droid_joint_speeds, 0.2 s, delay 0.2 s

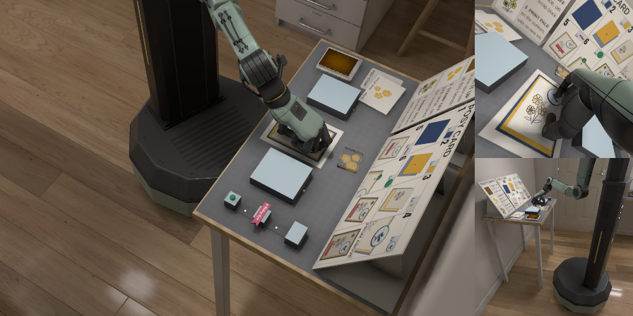R joints 15 1 100 24 -72 -42, 557 -32 823, 1 0 -100, 91 42 1, 26, tips 22 24 129, 23 87 129, 8 52 89, -13 48 79. Torso joints 718. Base. Camera 1178 -664 2079, -45 31 -84, 56 83 1

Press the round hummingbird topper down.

[0.00, 0.01, 0.02, 0.00, -0.03, 0.02, 0.78, 0.000, 0.010, 0.000, 0.000, 0.000, 0.000, 0.000, 0.000, 0.000, 0.000, 0.000, 0.000, 0.000, 0.000, 0.000, 0.00]
